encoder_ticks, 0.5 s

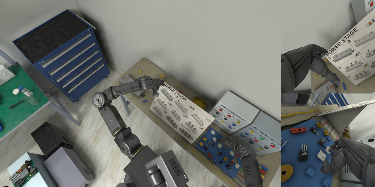R joints 72 52 -84 86 111 -57 -70, 538 -199 31, 12 0 -99, 0 100 0, 19, tips 14 17 90, 14 61 92, 5 37 63, -8 34 56, -18 33 50. L joints 144 79 -116 120 89 -81 40, 448 330 313, 0 0 -100, -100 0 0, 81, tips 13 10 103, 18 -89 104, 3 -90 105, -11 -90 102, -24 -88 86. Torso joints 681. Base. Camera 47 17 1211, 29 37 -88, 70 -71 -7
2869,2638,1091,3024,3315,1395,1251,19,14,17,90,14,61,92,5,37,63,-8,34,56,-18,33,50,3691,2944,733,3408,3058,1127,2505,81,13,10,103,18,-89,104,3,-90,105,-11,-90,102,-24,-88,86,681,0,0,2048

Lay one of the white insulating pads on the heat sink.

2844,2629,1091,3008,3310,1412,1233,19,14,17,91,14,61,92,5,37,63,-8,34,55,-18,33,50,3691,2944,733,3408,3058,1127,2505,81,13,10,103,18,-89,104,3,-90,105,-11,-90,102,-24,-88,86,681,0,0,2048
